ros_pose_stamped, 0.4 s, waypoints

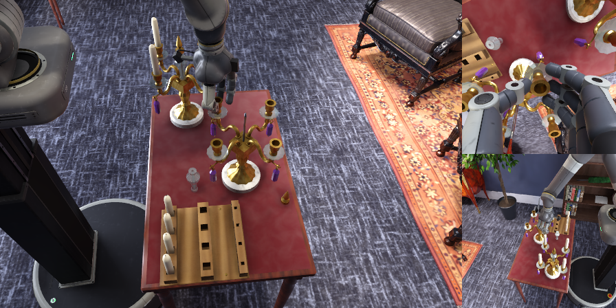R 520 13 264, 7 4 -100, 44 90 7, 24, tips 0 -24 175, 30 18 177, 0 24 178, -30 17 177. Base. Camera 421 -699 917, 12 62 -78, 98 -17 2
pose: {position: {x: 0.5199, y: 0.0131, z: 0.2638}, orientation: {x: 0.227, y: 0.973, z: 0.030, w: 0.028}}
gripper: {position: 0.0242}
thumb: {thumb_x: 0.0000, thumb_y: -0.0236, thumb_z: 0.1753}
index: {index_x: 0.0303, index_y: 0.0183, index_z: 0.1768}
middle: {middle_x: 0.0000, middle_y: 0.0239, middle_z: 0.1783}
ring: {ring_x: -0.0303, ring_y: 0.0174, ring_z: 0.1769}
base: {forward: 0.0000, left: 0.0000, turn_left: 0.000}

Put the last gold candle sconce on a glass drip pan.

pose: {position: {x: 0.5199, y: 0.0132, z: 0.2548}, orientation: {x: 0.227, y: 0.973, z: 0.031, w: 0.032}}
gripper: {position: 0.0096}
thumb: {thumb_x: 0.0000, thumb_y: -0.0189, thumb_z: 0.1737}
index: {index_x: 0.0303, index_y: 0.0180, index_z: 0.1767}
middle: {middle_x: 0.0000, middle_y: 0.0171, middle_z: 0.1764}
ring: {ring_x: -0.0303, ring_y: 0.0178, ring_z: 0.1768}
base: {forward: 0.0002, left: 0.0000, turn_left: 0.000}
